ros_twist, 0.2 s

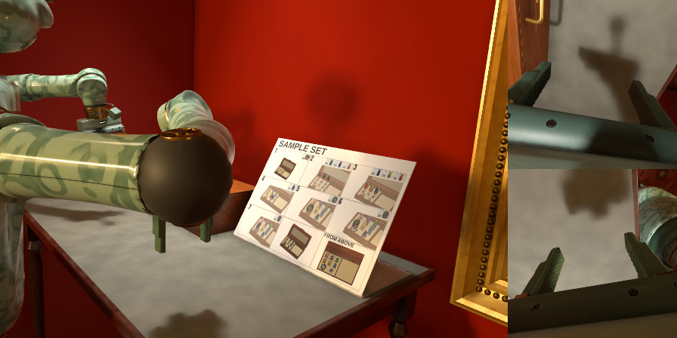R 383 -254 938, 0 0 -100, -100 -9 0, 79. L 417 335 981, 17 0 -99, -98 -9 -17, 100. Base. Camera 86 -869 1200, 57 80 -19, 82 -57 5

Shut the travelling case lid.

right_twist: {linear: {x: 0.000, y: 0.000, z: 0.000}, angular: {x: 0.00, y: 0.00, z: 0.00}}
right_gripper: {position: 0.079}
left_twist: {linear: {x: -0.024, y: 0.017, z: 0.011}, angular: {x: 0.01, y: 0.08, z: 0.00}}
left_gripper: {position: 0.100}
cmd_vel: {linear: {x: 0.000, y: 0.000}, angular: {z: 0.00}}
